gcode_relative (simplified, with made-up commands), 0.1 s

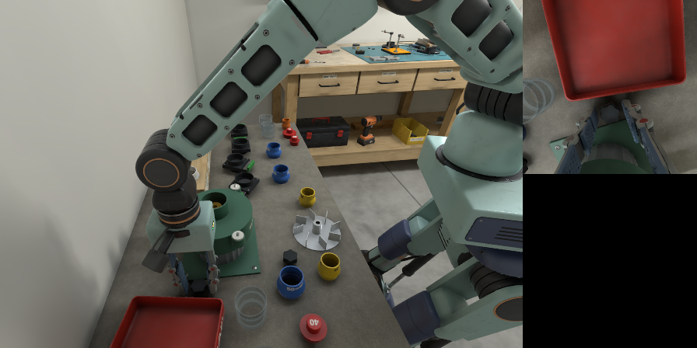R 551 271 31, 0 1 -100, 97 26 0, 44. Base. Camera 356 551 505, 18 -80 -57, -98 -21 -2

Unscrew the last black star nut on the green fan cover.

G91 G1 X0.3 Y-0.4 Z17.7 A0.0 B0.0 C-2.5 S44.2
